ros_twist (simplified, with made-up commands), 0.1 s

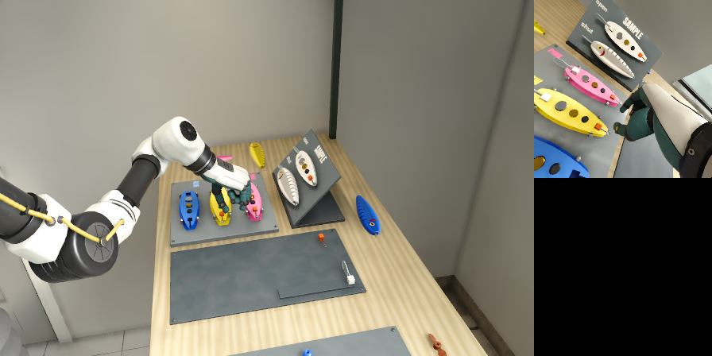R 467 -472 59, 0 1 -100, 26 -97 -1, 12, tips 15 28 124, 15 66 126, 7 44 74, -10 40 66, -21 40 59. Base. Camera -338 -632 646, 84 8 -53, 8 -100 -4

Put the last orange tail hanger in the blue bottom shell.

twist: {linear: {x: -0.051, y: -0.222, z: -0.004}, angular: {x: 0.00, y: 0.00, z: 0.00}}
gripper: {position: 0.012}
thumb: {thumb_x: 0.000, thumb_y: 0.000, thumb_z: 0.000}
index: {index_x: 0.000, index_y: 0.000, index_z: 0.000}
middle: {middle_x: 0.000, middle_y: 0.000, middle_z: 0.000}
ring: {ring_x: 0.000, ring_y: 0.000, ring_z: 0.000}
little: {little_x: 0.000, little_y: 0.000, little_z: 0.000}
cmd_vel: {linear: {x: 0.000, y: 0.000}, angular: {z: 0.00}}
